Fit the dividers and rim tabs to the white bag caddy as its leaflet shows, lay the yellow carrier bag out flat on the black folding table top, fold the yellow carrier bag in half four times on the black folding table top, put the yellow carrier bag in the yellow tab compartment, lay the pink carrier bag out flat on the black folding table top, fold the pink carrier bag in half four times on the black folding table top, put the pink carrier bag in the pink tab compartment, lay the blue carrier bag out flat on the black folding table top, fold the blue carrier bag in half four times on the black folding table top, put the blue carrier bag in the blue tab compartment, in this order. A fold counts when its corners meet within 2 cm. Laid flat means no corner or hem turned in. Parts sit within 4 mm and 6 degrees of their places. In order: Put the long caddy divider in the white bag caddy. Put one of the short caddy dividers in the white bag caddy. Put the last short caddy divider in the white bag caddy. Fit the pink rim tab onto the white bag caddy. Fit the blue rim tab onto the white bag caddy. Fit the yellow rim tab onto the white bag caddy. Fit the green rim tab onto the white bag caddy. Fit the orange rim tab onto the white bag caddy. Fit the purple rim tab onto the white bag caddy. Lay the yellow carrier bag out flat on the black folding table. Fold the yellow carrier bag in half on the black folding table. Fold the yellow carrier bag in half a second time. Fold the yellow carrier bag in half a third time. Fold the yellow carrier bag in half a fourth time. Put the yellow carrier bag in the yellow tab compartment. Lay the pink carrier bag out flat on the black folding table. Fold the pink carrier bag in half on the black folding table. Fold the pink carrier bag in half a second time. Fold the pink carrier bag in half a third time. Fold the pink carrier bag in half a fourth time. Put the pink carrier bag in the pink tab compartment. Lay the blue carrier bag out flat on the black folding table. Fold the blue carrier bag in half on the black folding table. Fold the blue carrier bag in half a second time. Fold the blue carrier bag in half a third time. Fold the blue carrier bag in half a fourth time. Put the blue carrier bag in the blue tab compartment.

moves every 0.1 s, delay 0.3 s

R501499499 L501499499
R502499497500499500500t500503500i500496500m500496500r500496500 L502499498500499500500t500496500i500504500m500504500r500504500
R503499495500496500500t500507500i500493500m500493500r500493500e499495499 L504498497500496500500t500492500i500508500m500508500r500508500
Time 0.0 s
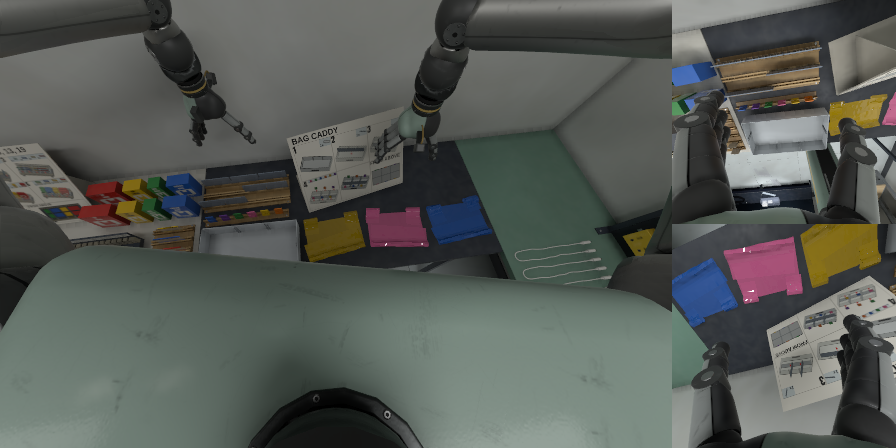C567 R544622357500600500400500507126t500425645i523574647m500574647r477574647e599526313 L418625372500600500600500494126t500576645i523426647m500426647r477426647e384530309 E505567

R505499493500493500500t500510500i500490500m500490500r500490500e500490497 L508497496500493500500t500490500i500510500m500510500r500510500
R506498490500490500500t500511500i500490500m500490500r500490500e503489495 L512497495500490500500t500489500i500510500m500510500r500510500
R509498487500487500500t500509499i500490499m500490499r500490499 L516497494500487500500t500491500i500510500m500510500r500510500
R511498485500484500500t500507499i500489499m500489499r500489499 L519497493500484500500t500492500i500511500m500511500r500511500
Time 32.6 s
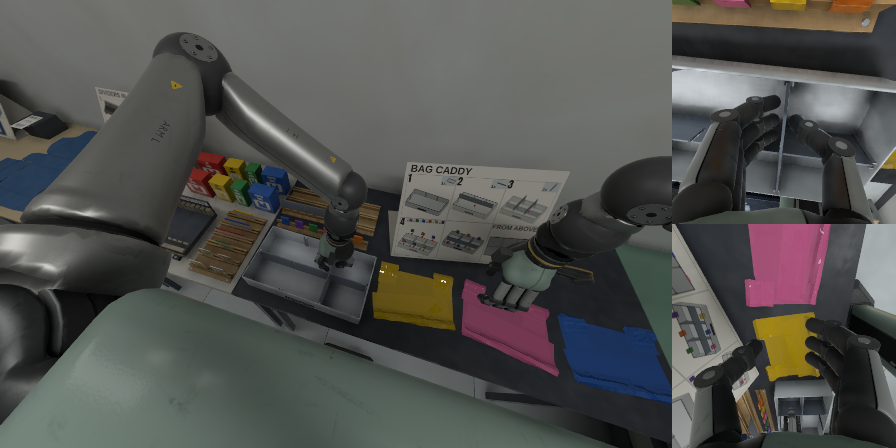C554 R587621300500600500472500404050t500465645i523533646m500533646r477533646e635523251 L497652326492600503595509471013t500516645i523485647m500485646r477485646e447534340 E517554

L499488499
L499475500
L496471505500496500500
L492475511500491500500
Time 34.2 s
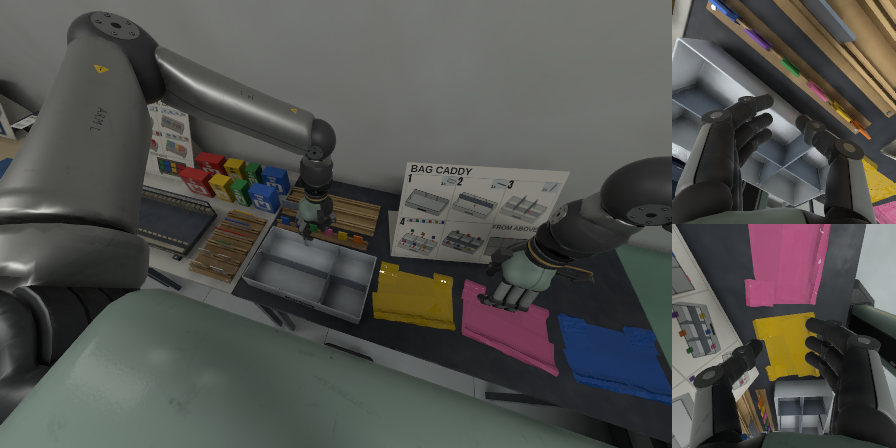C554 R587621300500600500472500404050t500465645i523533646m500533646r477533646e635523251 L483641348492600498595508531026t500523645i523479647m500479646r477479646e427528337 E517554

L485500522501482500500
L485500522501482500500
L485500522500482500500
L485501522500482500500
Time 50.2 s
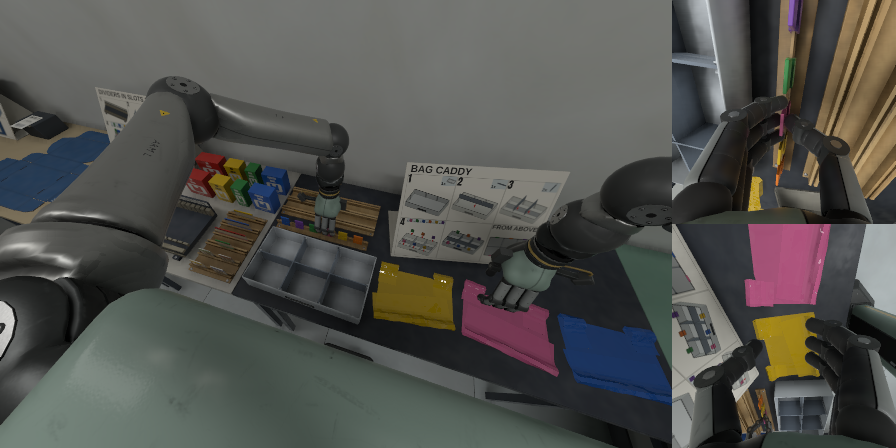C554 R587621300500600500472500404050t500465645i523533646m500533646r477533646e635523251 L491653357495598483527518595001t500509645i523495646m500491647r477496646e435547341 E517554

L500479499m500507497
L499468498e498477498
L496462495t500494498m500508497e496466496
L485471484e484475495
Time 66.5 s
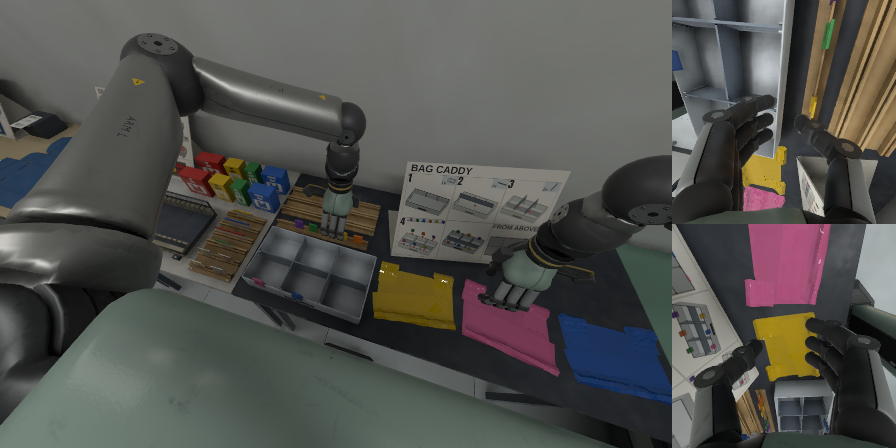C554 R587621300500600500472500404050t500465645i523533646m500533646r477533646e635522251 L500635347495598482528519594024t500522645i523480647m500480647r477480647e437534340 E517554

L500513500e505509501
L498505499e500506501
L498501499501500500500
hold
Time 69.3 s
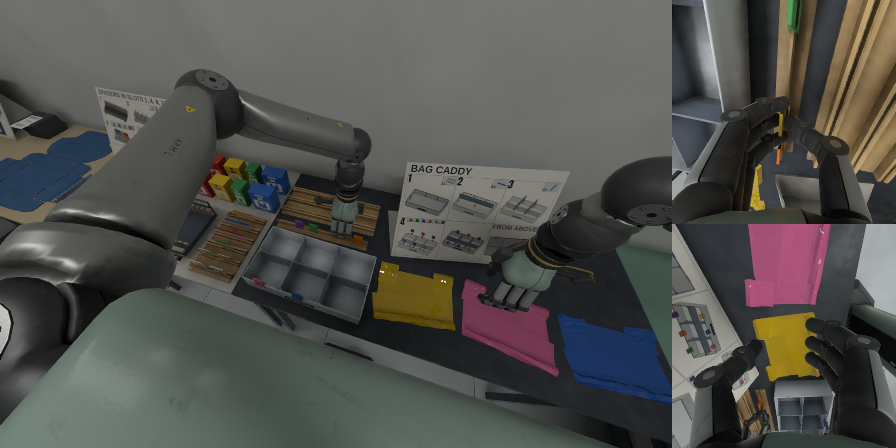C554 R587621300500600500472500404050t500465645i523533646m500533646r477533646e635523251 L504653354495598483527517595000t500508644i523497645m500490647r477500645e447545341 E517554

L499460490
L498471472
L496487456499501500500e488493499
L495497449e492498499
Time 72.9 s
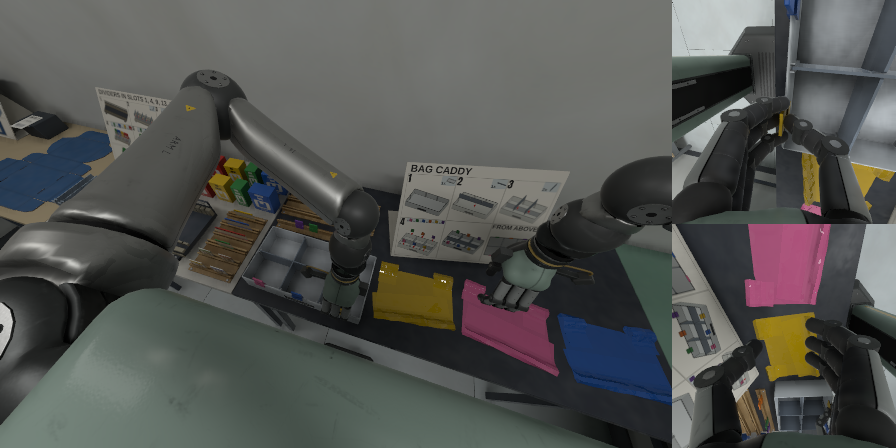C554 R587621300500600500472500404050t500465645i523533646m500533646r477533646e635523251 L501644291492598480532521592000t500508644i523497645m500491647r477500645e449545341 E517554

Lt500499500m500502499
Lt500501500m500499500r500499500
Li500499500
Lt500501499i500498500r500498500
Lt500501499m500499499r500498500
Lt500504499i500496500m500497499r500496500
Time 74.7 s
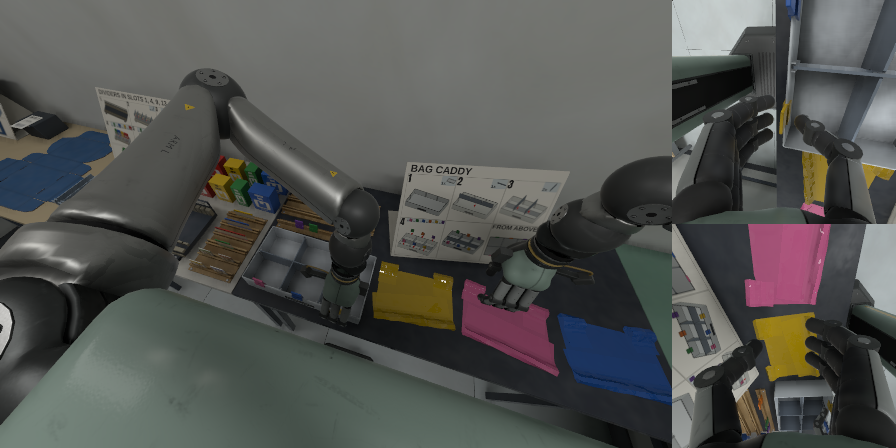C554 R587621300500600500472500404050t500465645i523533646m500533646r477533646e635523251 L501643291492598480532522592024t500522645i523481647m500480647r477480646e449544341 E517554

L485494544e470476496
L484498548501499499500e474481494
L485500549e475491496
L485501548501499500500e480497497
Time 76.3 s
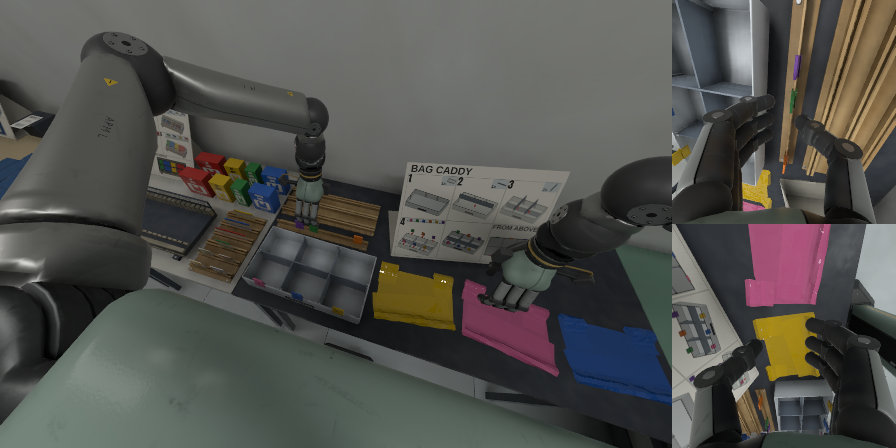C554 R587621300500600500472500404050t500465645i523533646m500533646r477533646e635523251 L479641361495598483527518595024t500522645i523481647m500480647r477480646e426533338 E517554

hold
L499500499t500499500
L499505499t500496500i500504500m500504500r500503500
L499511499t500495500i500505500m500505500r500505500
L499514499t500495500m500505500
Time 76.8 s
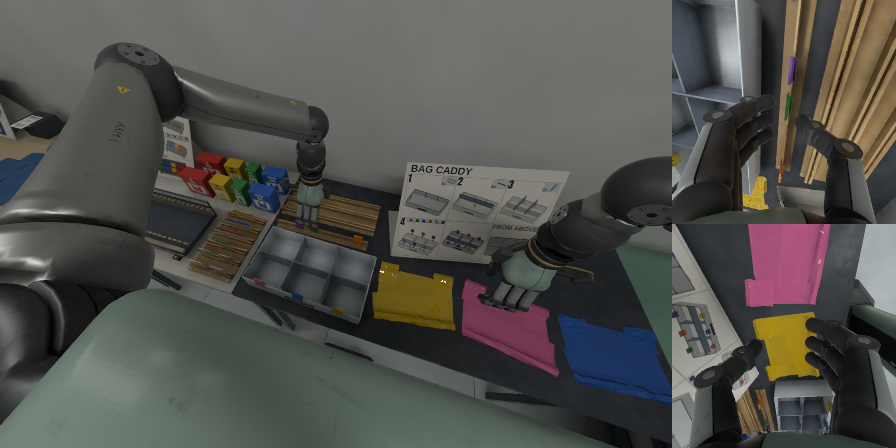C554 R587621300500600500472500404050t500465645i523533646m500533646r477533646e635523251 L479644361495598483527517595024t500522645i523481647m500480647r477480646e427536339 E517554

L500515499t500495500i500505500m500505500r500505500
L500513499t500495500i500505500m500505500r500505500
L500508499t500495500i500505500m500505500r500505500
L499504499t500495500i500505500m500505500r500505500
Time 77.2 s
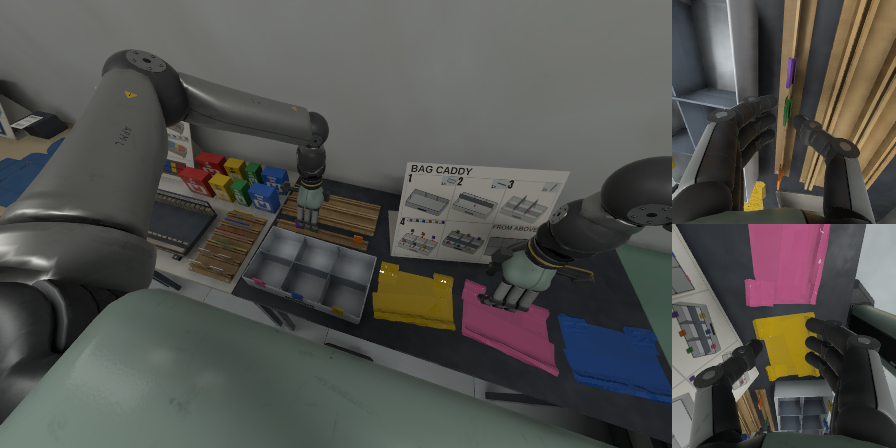C554 R587621300500600500472500404050t500465645i523533646m500533646r477533646e635523251 L478649361495598483527518595017t500518645i523485647m500484647r477484646e428539339 E517554

Lt500495500i500505500m500505500r500505500
Lt500495500i500505500m500505500r500505500
Lt500495500i500505500m500505500r500505500
Lt500498499i500501500m500502499r500500499
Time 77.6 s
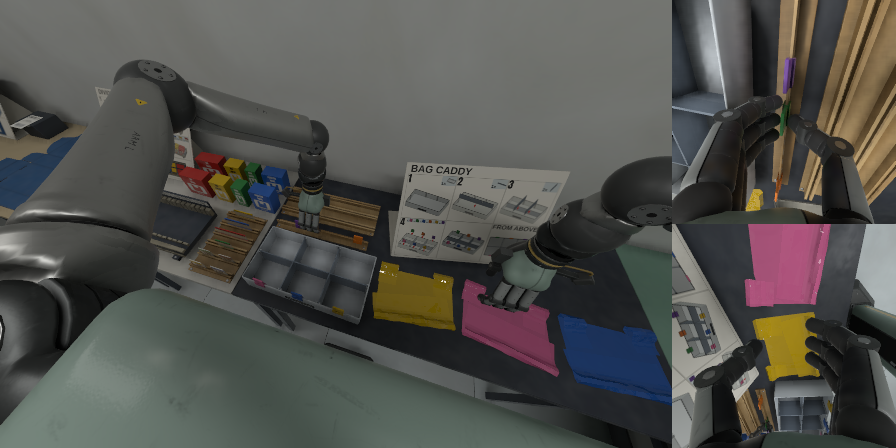C554 R587621300500600500472500404050t500465645i523533646m500533646r477533646e635523251 L479653361495598483527517595006t500513645i523490647m500489647r477489647e429541340 E517554

Lt500496498i500501499m500503498r500501499
Lt500493496i500502498m500505497r500501498
Lt500492496m500506497r500502499
L500497499i500503499m500507497r500503499
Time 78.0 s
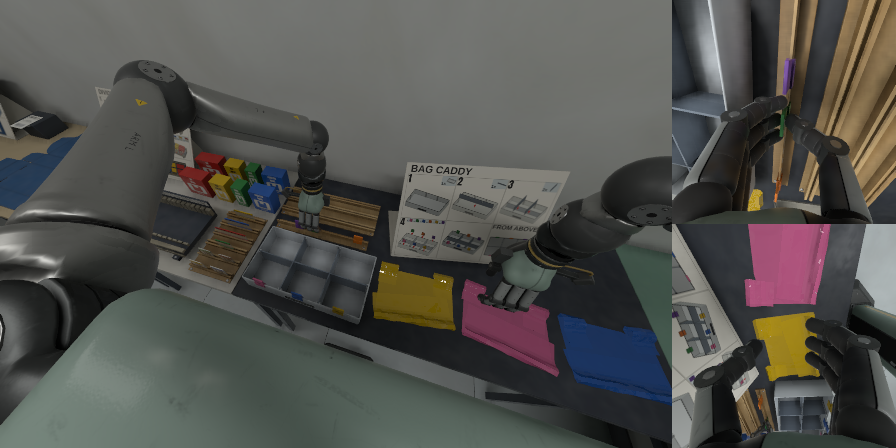C554 R587621300500600500472500404050t500465645i523533646m500533646r477533646e635523251 L479653361495598483527517595001t500510646i523495647m500491648r477494646e429541340 E517554

L500490499
L499481499i500501500
L498470499m500508497
L496463497
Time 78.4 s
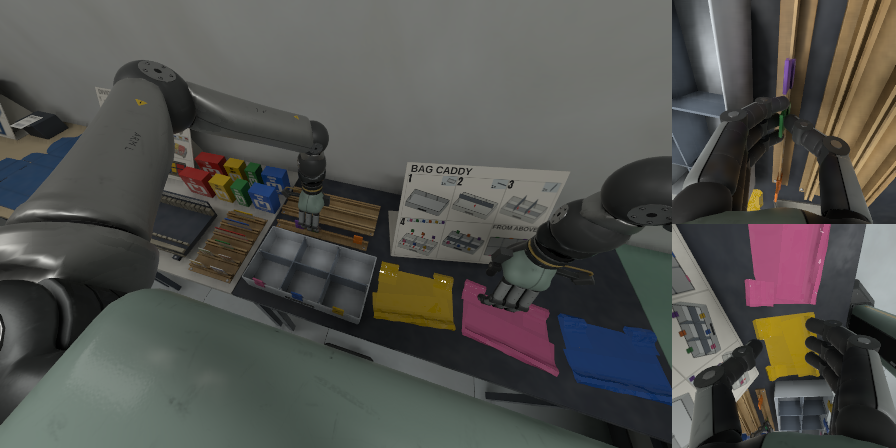C554 R587621300500600500472500404050t500465645i523533646m500533646r477533646e635523251 L479653361495598483527517595000t500508644i523496645m500491647r477494645e429541340 E517554

L482470491499500500500
L469482485498501500500
L462492483498502500500
L464499483498502501500
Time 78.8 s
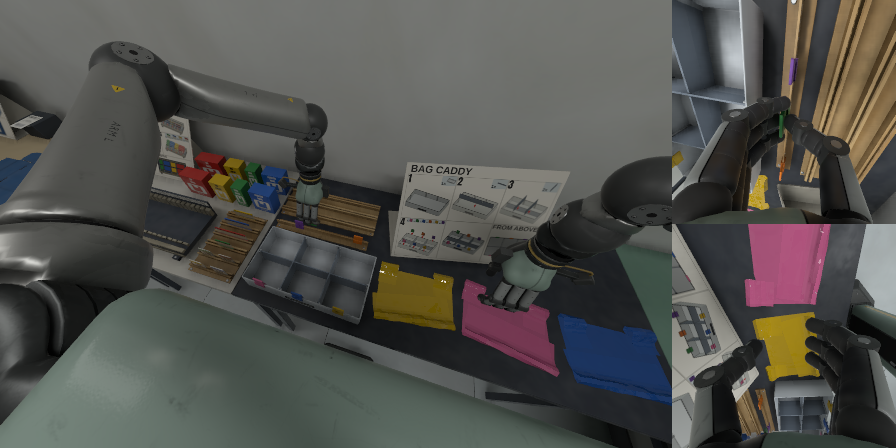C554 R587621299500600500472500404050t500465645i523533646m500533646r477533646e635523251 L478641361495599484527517595000t500508644i523498645m500491647r477496645e425535338 E517554

L474504487
L484506492
L493504496
hold
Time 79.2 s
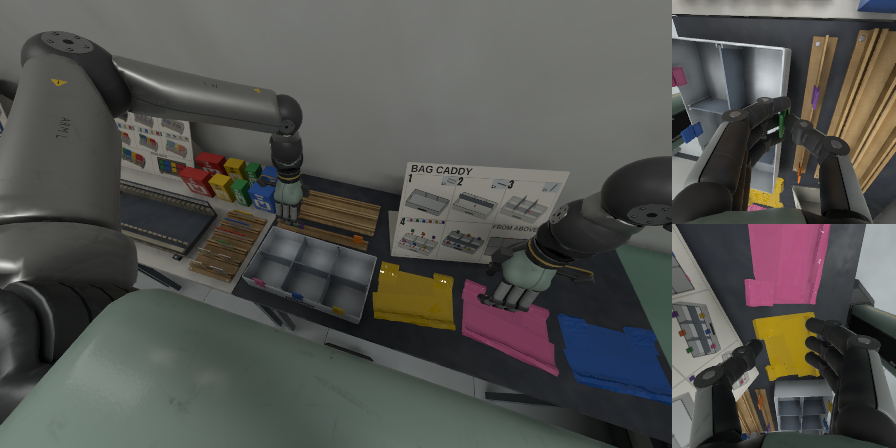C554 R587621300500600500472500404050t500465645i523533646m500533646r477533646e636523251 L464637354494598481529519594000t500508644i523498645m500491647r477496645e411532333 E517554

L500499499500501500500
hold
hold
L501500501502501499500
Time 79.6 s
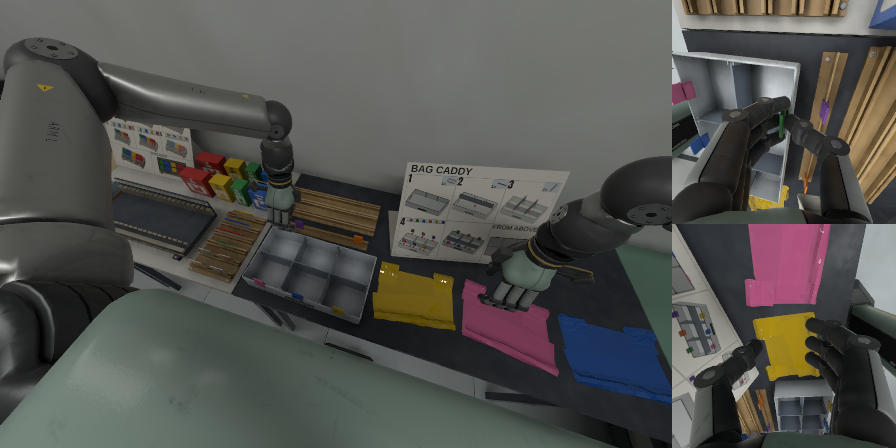C554 R587621300500600500472500404050t500465645i523533646m500533646r477533646e635523251 L459638352494598481529520594000t500508644i523498645m500491647r477496645e408533332 E517554

L502500503503502498500
hold
hold
hold
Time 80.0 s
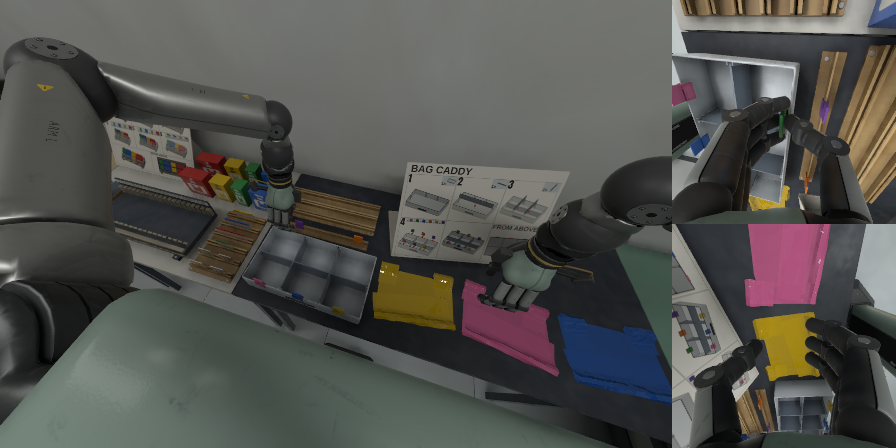C554 R587621300500600500472500404050t500465645i523533646m500533646r477533646e635523251 L460638352494598481530520593000t500508644i523498645m500491647r477496645e407533332 E517554

L499500499
L499501499499501500500
L499501499499502500500
hold
L499500499
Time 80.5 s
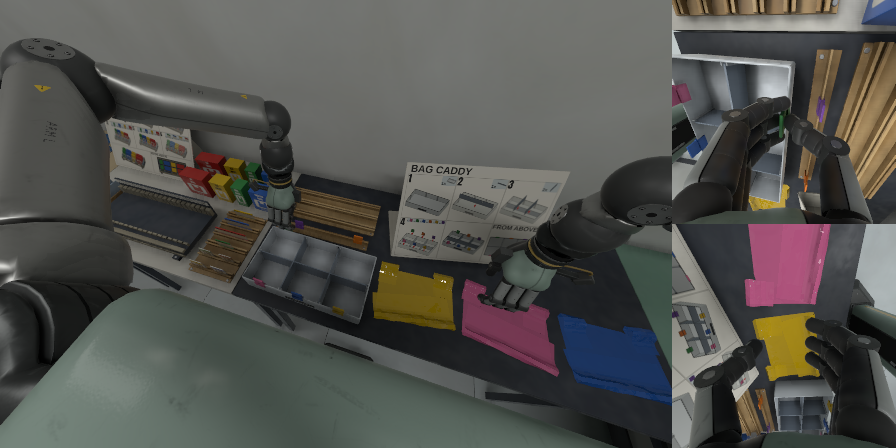C554 R587621300500600500472500404050t500465645i523533646m500533646r477533646e635523251 L460639353495599484532517593000t500508644i523498645m500491647r477496645e407533331 E517554

L499502499
L500504499
L500505499
L500505499
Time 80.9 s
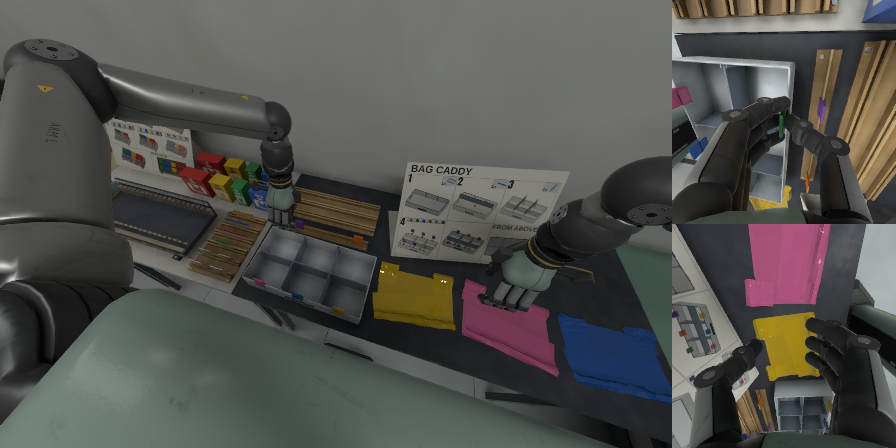C554 R587621300500600500472500404050t500465645i523533646m500533646r477533646e635523251 L460639353495598483534518592000t500508644i523498645m500491647r477496645e407533332 E517554

L500505499
L500505499
L499505499
L499505500t500494498m500509497
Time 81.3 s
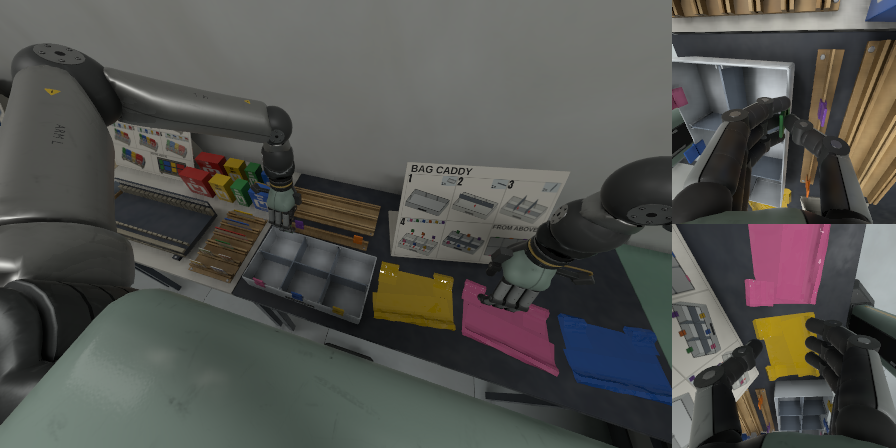C554 R587621300500600500472500404050t500465645i523533646m500533646r477533646e635523251 L460641353494598483534518592000t500508644i523498645m500491647r477496645e408535332 E517554

L500503500
L500501499
hold
hold
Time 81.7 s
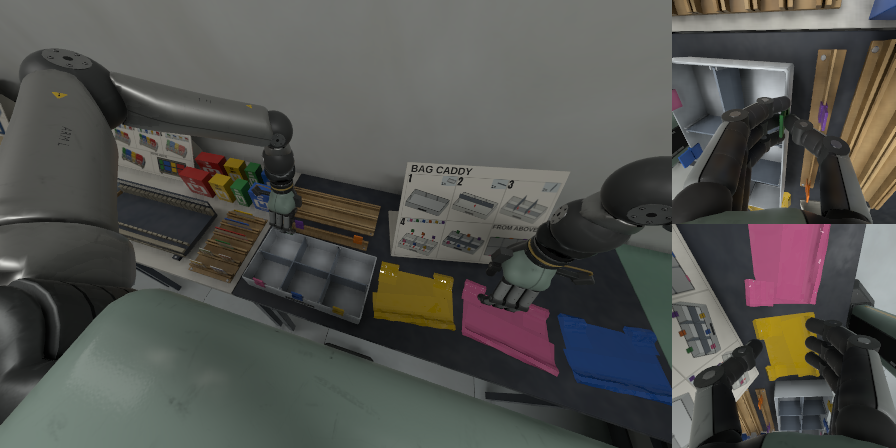C554 R587621300500600500472500404050t500465645i523533646m500533646r477533646e635523251 L460644353495598483534518592000t500508644i523498645m500491647r477496645e408536333 E517554

hold
Lt500497499m500504499
Lt500501500m500500501r500499500
Li500499500m500499500
Lt500501500
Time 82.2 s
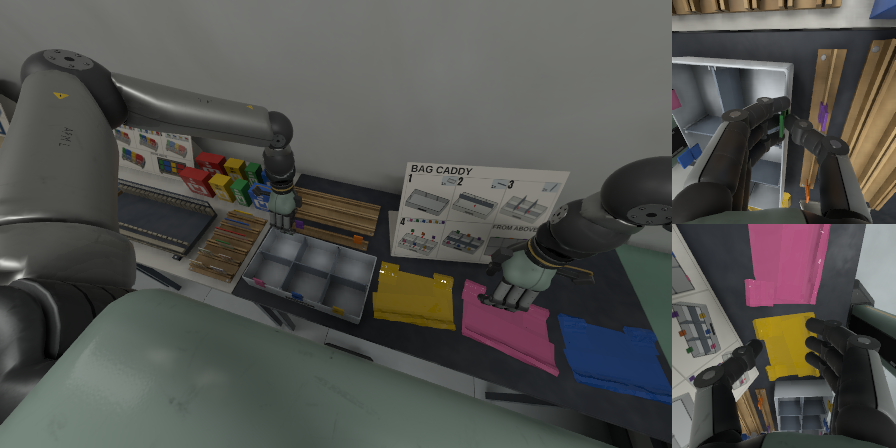C554 R587621300500600500472500404050t500465645i523533646m500533646r477533646e635523251 L460644353495598483534518592000t500508645i523498645m500491647r477496645e408536333 E517554

Lt500501500i500498500m500499499r500499500
Lt500502500i500497500m500498499r500498500
Lt500506499i500493500m500495499r500494500
Lt500509500i500488501m500493500r500489501
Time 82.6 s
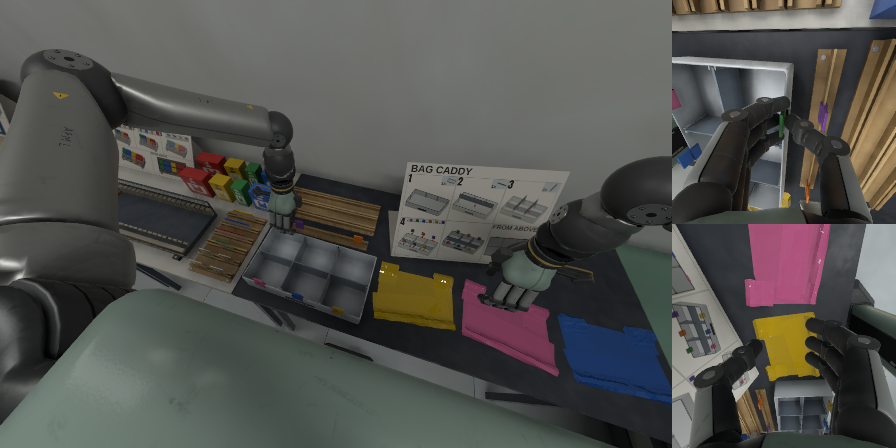C554 R587621300500600500472500404050t500465645i523533646m500533646r477533646e635523251 L460644353495598483534518592002t500509645i523497645m500490648r477495645e408536333 E517554

Lt500510500i500486501m500492500r500488501
hold
Lt500505500i500494501r500495501
Li500497501
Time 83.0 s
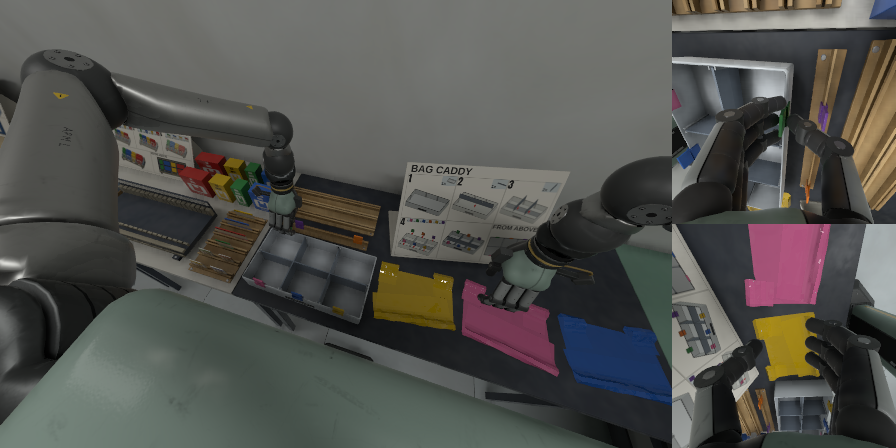C554 R587621300500600500472500404050t500465645i523533646m500533646r477533646e635523251 L460644353495598483534518592008t500512644i523493645m500487647r477492645e408536333 E517554

L500491499
L500478499r500499500e499487497
L510474499e507484500
L526478497500499500500
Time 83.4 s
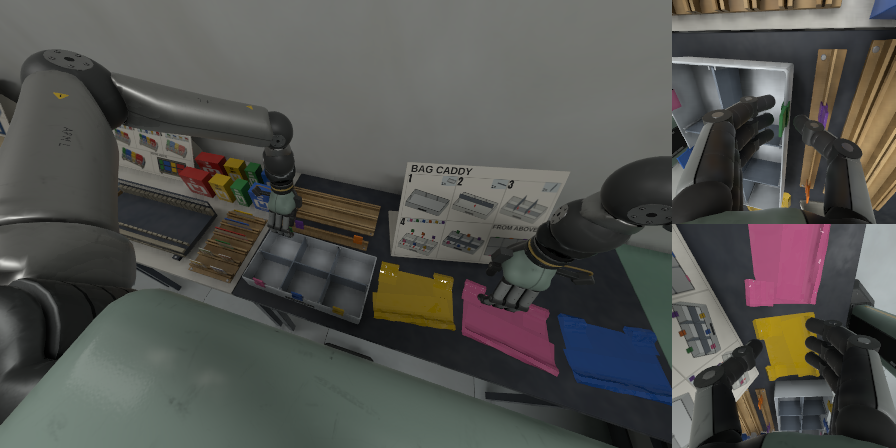C554 R587621300500600500472500404050t500465645i523533646m500533646r477533646e635523251 L460644353495598483534518592023t500521645i523481646m500480647r477481646e408536333 E517554

L539487496
L545495497500498501500
L547500497
L547501496500498500500
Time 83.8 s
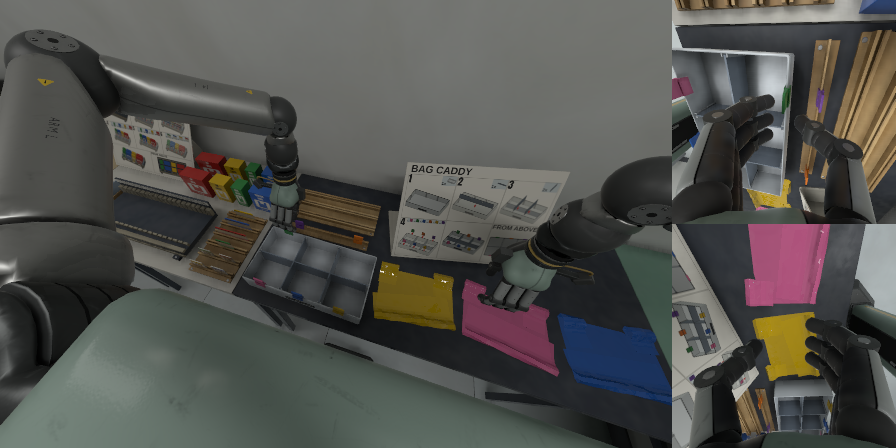C554 R587621300500600500472500404050t500465645i523533646m500533646r477533646e636523251 L465635353495598483533518593024t500521645i523480647m500480647r477480647e411531333 E517554

L547501495
L548501496501499499500e545501505
L547501496501498499500e544503503
L547500497e544506501
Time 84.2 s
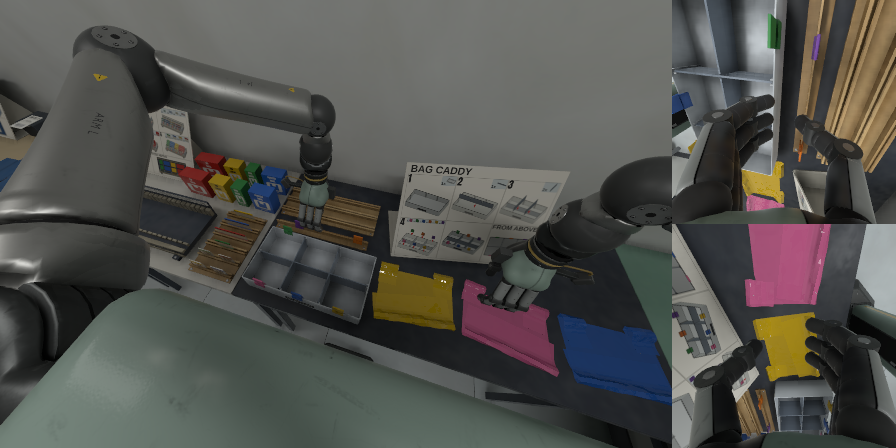C554 R587621300500600500472500404050t500465645i523533646m500533646r477533646e635523251 L485635352494598483530518594024t500521645i523480647m500480647r477480647e427532338 E517554

L541507497500499500500
L530516497500499500500
L518520498
L506518499
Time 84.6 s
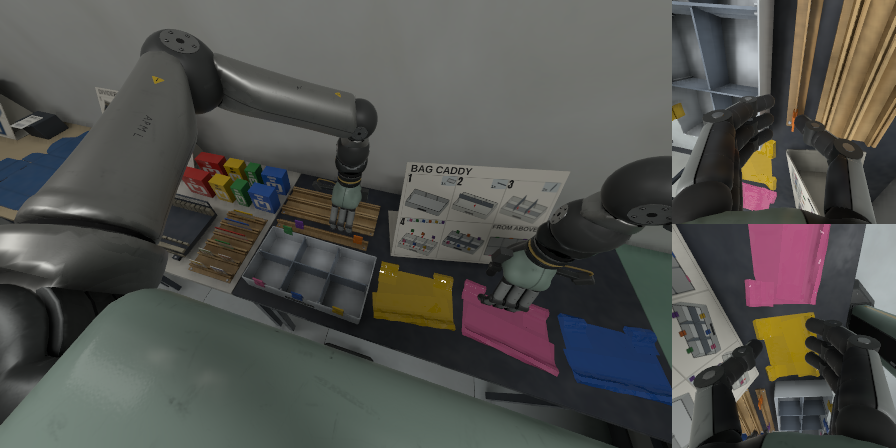C554 R587621300500600500472500404050t500465645i523533646m500533646r477533646e635523251 L507635351495598483528518594024t500521645i523480647m500480647r477480647e447533340 E517554

L499512499
hold
hold
hold
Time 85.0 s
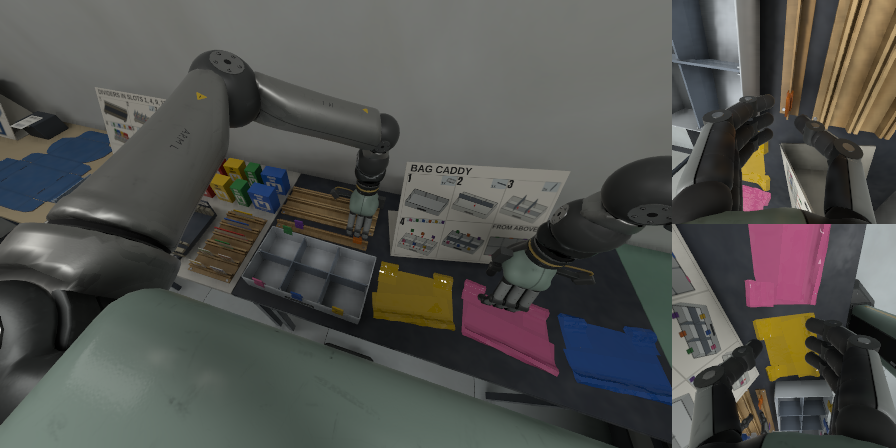C554 R587621299500600500472500404050t500465645i523533646m500533646r477533646e635522251 L516643350495598483527518594024t500521645i523480647m500480647r477480647e456539340 E517554

L499500500m500501500
L499505499t500497500i500504500m500504500r500504500
L499511498t500496500i500505500m500505500r500505500
L499515498t500496500i500505500m500505500
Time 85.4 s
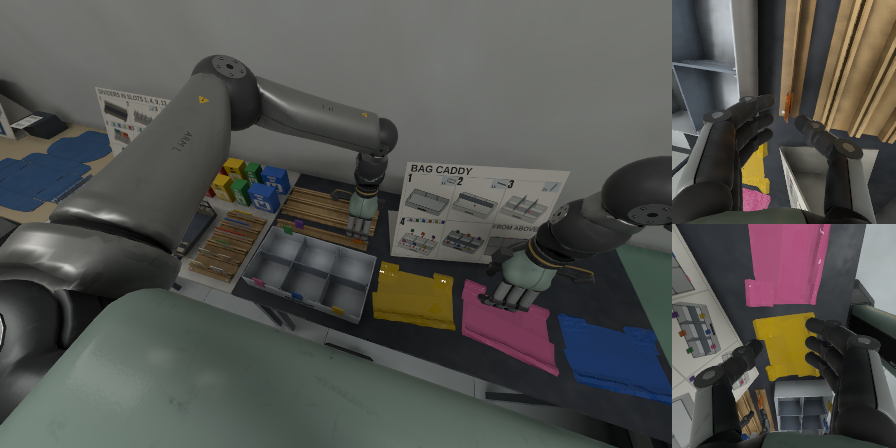C554 R587621300500600500472500404050t500465645i523533646m500533646r477533646e635523251 L516644350495598483527518594024t500521645i523480647m500480647r477480647e456540340 E517554

L499516499t500496500i500505500m500506500r500505500
L499512499t500496500i500505500m500506500r500505500
L499508499t500496500i500505500m500506500r500505500
L499504499t500496500i500505500m500506500r500505500
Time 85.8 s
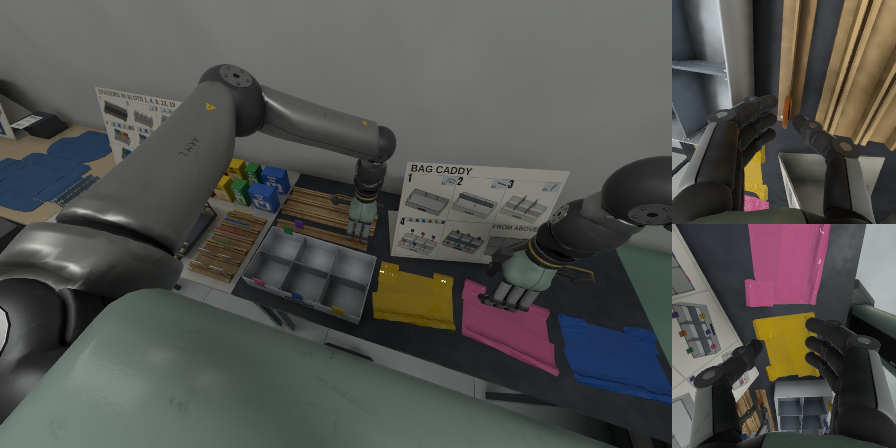C554 R587621300500600500472500404050t500465645i523533646m500533646r477533646e635523251 L516650350495598483528518594016t500518645i523485647m500485647r477485647e457543340 E517554

Lt500496500i500505500m500506500r500505500
Lt500496500i500505500m500505500r500505500
Lt500496500i500505500m500501499r500505500
Lt500496500r500504500
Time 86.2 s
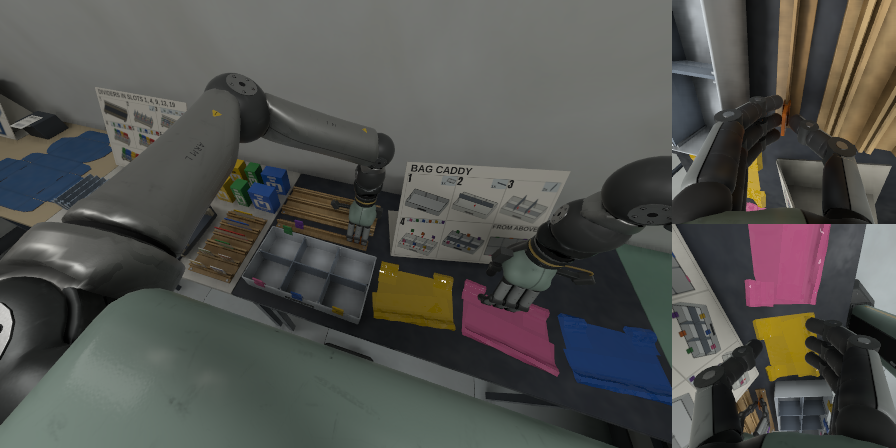C554 R587621299500600500472500404050t500465645i523533646m500533646r477533646e635523251 L516653350495598483527518594006t500515645i523490647m500491647r477489647e458545340 E517554

Lt500499500i500501500m500504499r500501500
Lt500497498i500501499m500506498r500501499
Lt500494497i500503498m500508497r500502498
L498498499t500493497m500508497
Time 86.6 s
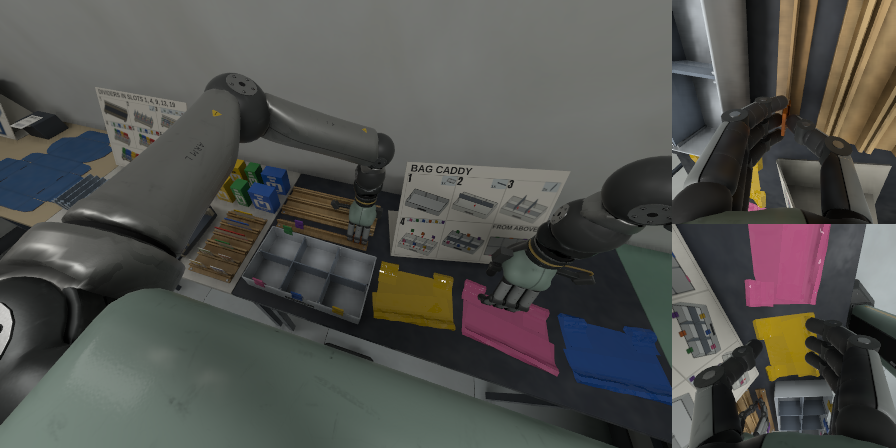C554 R587621300500600500472500404050t500465645i523533646m500533646r477533646e635523251 L516653350495598483528518595002t500511645i523495647m500491647r477495647e458545340 E517554

L499490500t500493497i500503499m500508497r500503499
L499479500
L497468499m500509497r500501500
L492462499
